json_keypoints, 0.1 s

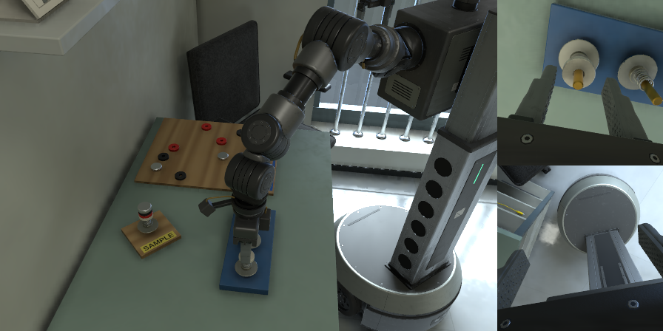R 311 56 1075, 0 0 -100, 0 -100 0, 110. L -132 814 879, 0 0 -100, 78 -63 0, 47. Base. Camera -642 1152 1616, 64 -42 -64, -53 -85 2
{"right": {"points": [311.3, 55.8, 1195.1, 311.3, 120.8, 1075.1, 311.4, -9.2, 1075.2]}, "left": {"points": [-132.7, 813.7, 998.8, -106.3, 792.9, 878.9, -158.4, 834.7, 878.8]}, "base": [0.0, 0.0, 0.000]}

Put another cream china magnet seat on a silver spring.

{"right": {"points": [311.5, 55.5, 1195.1, 311.5, 120.5, 1075.1, 311.6, -9.5, 1075.1]}, "left": {"points": [-115.1, 799.8, 1020.5, -88.8, 779.0, 900.5, -140.7, 821.0, 900.4]}}
